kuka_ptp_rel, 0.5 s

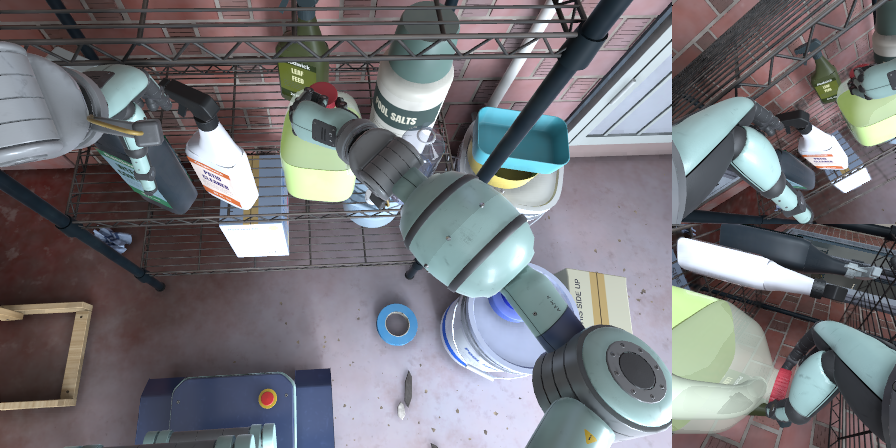R joints 63 55 -73 95 55 -15 -55, 703 -246 255, 91 -11 -40, 12 99 0, 27, tips 15 17 124, 15 73 125, 6 44 63, -10 43 56. L joints 92 13 -76 99 56 -99 78, 550 -41 377, 0 0 -100, -100 0 0, 96, tips 15 12 123, 21 -106 124, 4 -106 125, -13 -107 122. Torso joints 241. Camera 261 -227 793, 38 -6 -92, -6 -100 4

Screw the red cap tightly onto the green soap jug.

R: PTP_REL {A1 -15.35, A2 -11.56, A3 21.19, A4 5.42, A5 -37.05, A6 -26.02, A7 25.07}
R: GRIP(11.8)
L: PTP_REL {A1 0.02, A2 -0.08, A3 -0.02, A4 -0.13, A5 0.01, A6 0.01, A7 -0.05}
